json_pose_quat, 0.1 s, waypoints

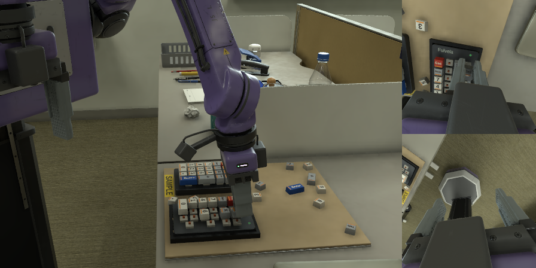R 386 -175 271, 0 0 -100, 0 -100 0, 94. L 511 131 62, 9 8 -99, 64 -77 0, 16. Base. Camera 794 -404 466, -52 75 -40, 82 57 -1
{"right": {"position": [0.386, -0.175, 0.271], "rotation": [0.001, -1.000, -0.001, -0.001], "gripper": 0.094}, "left": {"position": [0.511, 0.131, 0.062], "rotation": [0.021, -0.938, -0.342, -0.058], "gripper": 0.016}, "base": [0.000, 0.000, 0.000]}

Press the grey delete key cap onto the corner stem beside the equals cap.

{"left": {"position": [0.512, 0.131, 0.054], "rotation": [0.021, -0.939, -0.340, -0.059], "gripper": 0.015}, "base": [0.001, 0.000, 0.000]}
